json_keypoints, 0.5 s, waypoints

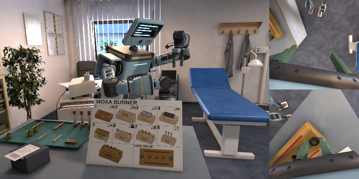R 522 -290 99, 0 0 -100, 100 -2 0, 33. L 428 60 373, 0 0 -100, 0 100 0, 110. Base. Camera 1073 -1267 512, -61 77 -21, 79 62 -1
{"right": {"points": [521.5, -290.1, 219.0, 495.3, -289.7, 98.9, 548.6, -290.7, 99.0]}, "left": {"points": [428.1, 60.5, 493.4, 427.9, 125.3, 373.3, 428.0, -4.7, 373.5]}, "base": [0.0, 0.0, 0.000]}

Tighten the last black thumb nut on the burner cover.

{"right": {"points": [521.6, -290.4, 218.9, 510.7, -301.7, 98.9, 533.4, -278.7, 99.0]}, "left": {"points": [428.0, 60.5, 493.4, 427.9, 125.3, 373.4, 428.0, -4.7, 373.5]}}
